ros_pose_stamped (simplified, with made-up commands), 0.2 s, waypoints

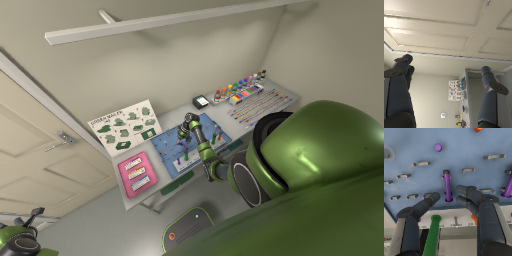R 558 -275 67, 0 0 -100, 1 -100 0, 29, tips 0 -24 145, 12 23 147, -12 23 147. L 468 483 388, 83 56 0, 0 0 -100, 126, tips 0 75 145, 12 -74 147, -12 -74 147. Base. Head -33 52. Camera 98 -42 899, 52 -34 -79, -55 -84 0
right_pose: {position: {x: 0.5580, y: -0.2746, z: 0.0671}, orientation: {x: -1.000, y: -0.005, z: 0.002, w: 0.001}}
right_gripper: {position: 0.0295}
right_thumb: {thumb_x: 0.0000, thumb_y: -0.0237, thumb_z: 0.1449}
right_index: {index_x: 0.0115, index_y: 0.0229, index_z: 0.1469}
right_middle: {middle_x: -0.0115, middle_y: 0.0229, middle_z: 0.1465}
left_pose: {position: {x: 0.4677, y: 0.4826, z: 0.3880}, orientation: {x: -0.625, y: 0.332, z: -0.332, w: 0.624}}
left_gripper: {position: 0.1261}
left_thumb: {thumb_x: 0.0000, thumb_y: 0.0752, thumb_z: 0.1454}
left_index: {index_x: 0.0115, index_y: -0.0741, index_z: 0.1465}
left_middle: {middle_x: -0.0115, middle_y: -0.0741, middle_z: 0.1465}
base: {forward: 0.0000, left: 0.0000, turn_left: 0.000}
head: {pan: -0.579, tilt: 0.901}

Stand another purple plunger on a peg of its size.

right_pose: {position: {x: 0.5579, y: -0.2745, z: 0.0623}, orientation: {x: -1.000, y: -0.005, z: 0.002, w: 0.001}}
right_gripper: {position: 0.0293}
right_index: {index_x: 0.0115, index_y: 0.0230, index_z: 0.1469}
right_middle: {middle_x: -0.0115, middle_y: 0.0230, middle_z: 0.1465}
left_pose: {position: {x: 0.4672, y: 0.4826, z: 0.3881}, orientation: {x: -0.625, y: 0.332, z: -0.332, w: 0.624}}
base: {forward: 0.0001, left: -0.0001, turn_left: 0.000}
